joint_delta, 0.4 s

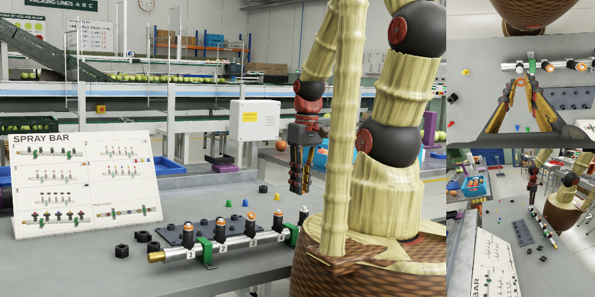R joints 11 -15 37 123 1 34 -11, 363 -62 1011, 1 0 -100, 1 100 0, 21. Torso joints 265. Base. Camera -601 763 1337, 85 -50 -18, -50 -87 4

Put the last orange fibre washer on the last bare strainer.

R502509511501494483502495 B500500500
